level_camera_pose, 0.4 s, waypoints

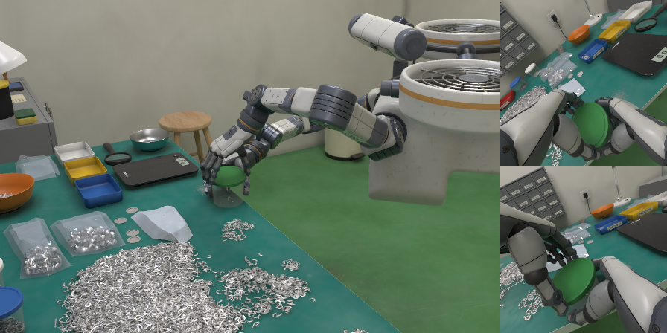R -79 635 1352, -5 52 -85, -100 1 6, 76, tips 15 0 125, 24 92 125, 6 91 126, -10 43 56, -22 41 51. L -78 583 1347, 2 99 11, 97 -4 24, 88, tips 14 5 124, 21 -98 125, 4 -98 125, -13 -92 121, -28 -94 107. Camera 663, -1 39 92, 100 3 0
R480659588495552415400501506076t500500500i500500500m500500500r500500500l500500500 L481646587502599511597496524088t500500500i500500500m500500500r500500500l500500500

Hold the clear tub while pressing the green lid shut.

R480659588495552415400501506061t500512501i500494501m500494500 L481647587501600500597499524073t502464500i499521501m500510500r500503501
